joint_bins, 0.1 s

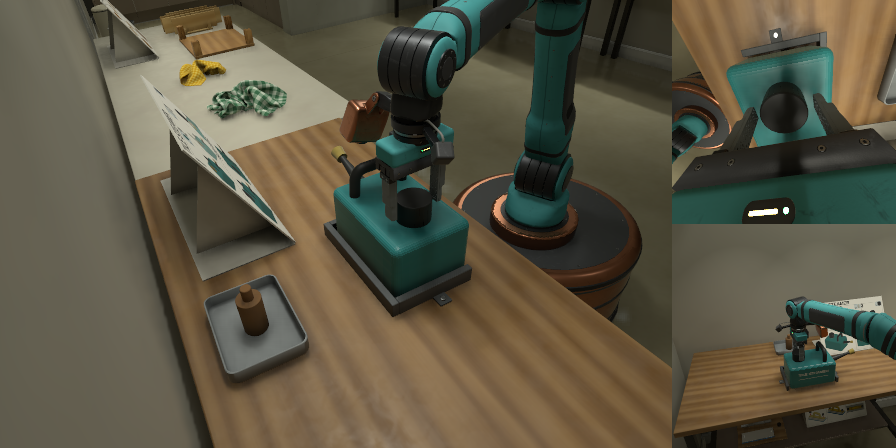R joints -8 13 83 0 84 110, 784 105 151, 0 0 -100, 98 -21 0, 78. Camera 1247 487 583, -49 -62 -62, -74 67 -9

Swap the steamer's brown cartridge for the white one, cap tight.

128 128 122 128 134 128 181
